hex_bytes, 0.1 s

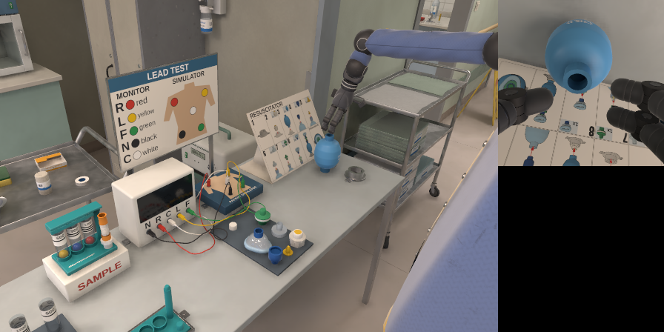R 352 654 1448, -20 97 11, -51 -1 -86, 53, tips 0 -38 164, 15 37 165, -15 37 165. Base. Camera 862, 1 50 86, 100 -2 0

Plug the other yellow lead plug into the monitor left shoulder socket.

8027F1812800800800A69800800800800800800800800800800800800
